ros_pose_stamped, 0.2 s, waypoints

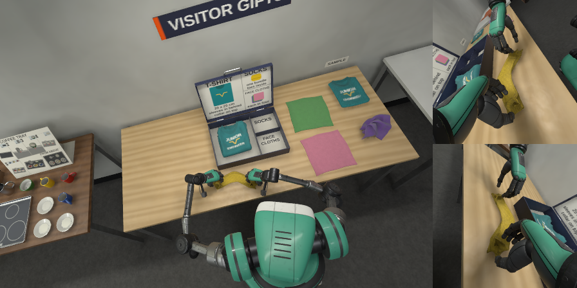R 457 26 846, 0 1 -100, 61 79 1, 43, tips 15 18 124, 21 76 125, 4 76 125, -12 76 121, -28 78 110. L 512 245 850, 1 -1 -100, -26 96 -2, 42, tips 15 -18 124, 21 -75 126, 4 -75 125, -13 -76 122, -28 -78 109. Base. Camera -13 124 2270, 48 4 -87, -20 -97 -16
right_pose: {position: {x: 0.4574, y: 0.0258, z: 0.8462}, orientation: {x: -0.324, y: -0.946, z: -0.004, w: 0.001}}
right_gripper: {position: 0.0427}
right_thumb: {thumb_x: 0.0153, thumb_y: 0.0180, thumb_z: 0.1244}
right_index: {index_x: 0.0212, index_y: 0.0756, index_z: 0.1255}
right_middle: {middle_x: 0.0041, middle_y: 0.0758, middle_z: 0.1251}
right_ring: {ring_x: -0.0123, ring_y: 0.0758, ring_z: 0.1214}
right_little: {little_x: -0.0277, little_y: 0.0778, little_z: 0.1095}
left_pose: {position: {x: 0.5117, y: 0.2453, z: 0.8503}, orientation: {x: -0.133, y: 0.991, z: -0.008, w: 0.003}}
left_gripper: {position: 0.0421}
left_thumb: {thumb_x: 0.0147, thumb_y: -0.0180, thumb_z: 0.1245}
left_index: {index_x: 0.0209, index_y: -0.0751, index_z: 0.1256}
left_middle: {middle_x: 0.0037, middle_y: -0.0751, middle_z: 0.1254}
left_ring: {ring_x: -0.0126, ring_y: -0.0758, ring_z: 0.1219}
left_little: {little_x: -0.0277, little_y: -0.0776, little_z: 0.1092}
base: {forward: 0.0000, left: 0.0000, turn_left: 0.000}

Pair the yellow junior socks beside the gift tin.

right_pose: {position: {x: 0.4540, y: 0.0170, z: 0.8653}, orientation: {x: -0.324, y: -0.945, z: -0.051, w: -0.018}}
right_gripper: {position: 0.0420}
right_thumb: {thumb_x: 0.0154, thumb_y: 0.0181, thumb_z: 0.1244}
right_index: {index_x: 0.0212, index_y: 0.0758, index_z: 0.1253}
right_middle: {middle_x: 0.0041, middle_y: 0.0760, middle_z: 0.1250}
right_ring: {ring_x: -0.0122, ring_y: 0.0759, ring_z: 0.1213}
right_little: {little_x: -0.0277, little_y: 0.0780, little_z: 0.1095}
left_pose: {position: {x: 0.5140, y: 0.2617, z: 0.8803}, orientation: {x: -0.124, y: 0.992, z: -0.005, w: 0.003}}
left_gripper: {position: 0.0419}
left_thumb: {thumb_x: 0.0147, thumb_y: -0.0181, thumb_z: 0.1245}
left_index: {index_x: 0.0209, index_y: -0.0756, index_z: 0.1255}
left_middle: {middle_x: 0.0038, middle_y: -0.0751, middle_z: 0.1253}
left_ring: {ring_x: -0.0127, ring_y: -0.0758, ring_z: 0.1218}
left_little: {little_x: -0.0276, little_y: -0.0770, little_z: 0.1096}
base: {forward: -0.0006, left: -0.0003, turn_left: 0.000}
